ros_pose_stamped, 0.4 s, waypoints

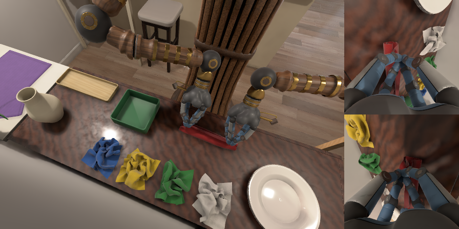R 492 -32 68, 58 -1 -81, -51 77 -38, 3, tips 0 -10 182, 12 -2 178, 1 13 179, -7 2 182. L 502 171 68, 58 0 -81, 59 69 42, 3, tips 0 10 182, 12 2 179, -1 -13 179, -8 -1 183. Base. Camera 817 0 745, -44 -15 -88, -36 93 2
right_pose: {position: {x: 0.4918, y: -0.0323, z: 0.0677}, orientation: {x: -0.318, y: 0.898, z: -0.108, w: 0.285}}
right_gripper: {position: 0.0030}
right_thumb: {thumb_x: 0.0000, thumb_y: -0.0100, thumb_z: 0.1816}
right_index: {index_x: 0.0117, index_y: -0.0017, index_z: 0.1776}
right_middle: {middle_x: 0.0009, middle_y: 0.0126, middle_z: 0.1786}
right_ring: {ring_x: -0.0066, ring_y: 0.0016, ring_z: 0.1821}
left_pose: {position: {x: 0.5021, y: 0.1710, z: 0.0680}, orientation: {x: 0.373, y: 0.876, z: 0.119, w: 0.280}}
left_gripper: {position: 0.0028}
left_thumb: {thumb_x: 0.0000, thumb_y: 0.0097, thumb_z: 0.1816}
left_index: {index_x: 0.0125, index_y: 0.0015, index_z: 0.1789}
left_middle: {middle_x: -0.0005, middle_y: -0.0127, middle_z: 0.1793}
left_ring: {ring_x: -0.0075, ring_y: -0.0013, ring_z: 0.1825}
base: {forward: 0.0000, left: 0.0000, turn_left: 0.000}

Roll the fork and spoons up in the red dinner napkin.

right_pose: {position: {x: 0.4789, y: -0.0321, z: 0.0595}, orientation: {x: -0.315, y: 0.891, z: -0.116, w: 0.306}}
right_gripper: {position: 0.0000}
right_thumb: {thumb_x: 0.0000, thumb_y: 0.0081, thumb_z: 0.1707}
right_index: {index_x: -0.0031, index_y: -0.0004, index_z: 0.1684}
right_middle: {middle_x: -0.0001, middle_y: -0.0055, middle_z: 0.1676}
right_ring: {ring_x: 0.0180, ring_y: 0.0003, ring_z: 0.1685}
left_pose: {position: {x: 0.4910, y: 0.1720, z: 0.0598}, orientation: {x: 0.370, y: 0.869, z: 0.127, w: 0.302}}
left_gripper: {position: 0.0000}
left_thumb: {thumb_x: 0.0000, thumb_y: -0.0090, thumb_z: 0.1704}
left_index: {index_x: -0.0068, index_y: 0.0000, index_z: 0.1673}
left_middle: {middle_x: 0.0002, middle_y: 0.0070, middle_z: 0.1675}
left_ring: {ring_x: 0.0181, ring_y: 0.0004, ring_z: 0.1683}
base: {forward: 0.0000, left: 0.0001, turn_left: 0.000}
